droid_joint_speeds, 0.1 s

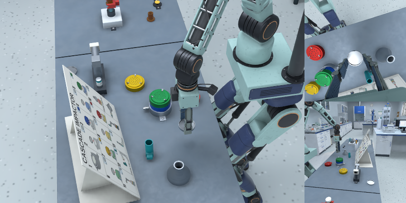R joints -31 17 9 122 -4 41 43, 336 245 908, 0 0 -100, 1 100 0, 56. Torso joints 321. Base. Camera 552 1170 2068, -7 -66 -74, -99 15 -3

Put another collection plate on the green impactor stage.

[0.45, -0.23, -0.13, 0.08, 0.10, 0.14, -0.65, 0.66, 0.000, 0.000, 0.000, 0.00]
